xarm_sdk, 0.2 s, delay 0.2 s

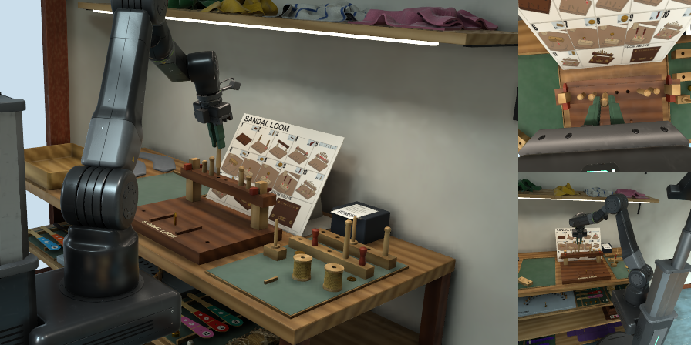R 587 287 230, 26 0 -97, 0 -100 0, 14. Base. Camera -524 -1056 626, 66 70 -26, 73 -68 5
arm.set_servo_cartesian([586.9, 287.2, 230.0, -180.0, -14.9, 0.2])
arm.set_gripper_position(112)
base.move(0.0, 0.0, 0.0)

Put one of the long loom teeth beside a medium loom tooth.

arm.set_servo_cartesian([587.1, 285.3, 229.8, -179.9, -14.9, 0.2])
arm.set_gripper_position(3)
